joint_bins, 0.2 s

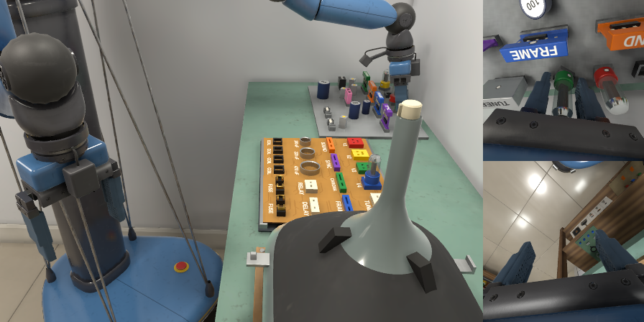R joints 17 -9 121 0 -113 -9, 357 -301 862, 0 0 -100, 14 99 0, 94. L joints 37 38 41 5 -69 -27, 570 560 784, 19 4 -98, -20 98 0, 40. Torso joints 698. Base. Camera 782 -547 1221, -48 72 -51, 84 55 -2

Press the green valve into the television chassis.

128 128 128 128 128 128 255 128 128 128 128 128 128 0 128 128 128 128
